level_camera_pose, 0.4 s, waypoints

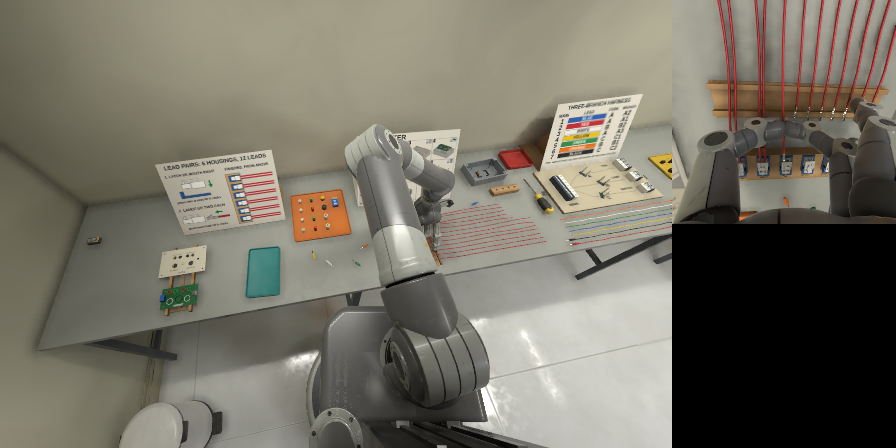R 340 954 563, 3 100 -8, 19 -8 -98, 0, tips 0 -9 158, 30 94 176, 0 7 161, -30 105 172. Base. Camera 986, 0 85 53, 100 0 0
R585739391503600492519492402000t500500500i500500500m500500500r500500500 B500500500

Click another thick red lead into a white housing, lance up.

R583739389t500517488m500472479r500504497
